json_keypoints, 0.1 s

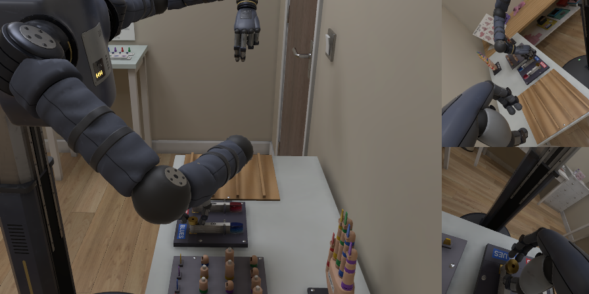R 329 -57 48, 1 0 -100, -97 25 -1, 28, tips 15 25 125, 24 68 125, 7 69 126, -10 40 65, -21 39 59. L 429 401 334, 0 0 -100, 0 100 0, 30, tips 15 -24 124, 24 -69 125, 7 -69 125, -10 -40 66, -21 -39 60. Camera 449 -951 699, -5 89 -45, 100 6 0
{"right": {"points": [328.6, -56.7, 168.2, 352.8, -62.6, 48.3, 306.0, -50.5, 48.0], "thumb": [15.2, 24.9, 124.7], "index": [24.1, 67.8, 125.1], "middle": [6.7, 68.7, 125.7], "ring": [-9.8, 39.8, 65.4], "little": [-21.3, 38.8, 59.5]}, "left": {"points": [428.7, 400.5, 454.5, 428.4, 425.9, 334.6, 428.7, 376.1, 334.4], "thumb": [15.1, -24.3, 124.4], "index": [23.9, -69.1, 125.4], "middle": [6.7, -69.3, 125.3], "ring": [-9.9, -40.5, 65.8], "little": [-21.4, -38.6, 59.8]}}

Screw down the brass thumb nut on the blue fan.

{"right": {"points": [327.5, -56.2, 168.6, 351.7, -50.6, 48.8, 304.6, -61.9, 48.5], "thumb": [14.6, 24.8, 124.8], "index": [24.5, 67.4, 125.1], "middle": [6.6, 68.5, 125.8], "ring": [-9.9, 39.8, 65.7], "little": [-21.0, 38.8, 59.1]}, "left": {"points": [428.5, 400.6, 454.5, 428.2, 425.8, 334.6, 428.4, 376.2, 334.4], "thumb": [15.3, -24.4, 124.4], "index": [23.9, -69.0, 125.4], "middle": [6.7, -69.4, 125.3], "ring": [-10.0, -40.5, 65.5], "little": [-21.1, -38.6, 59.9]}}
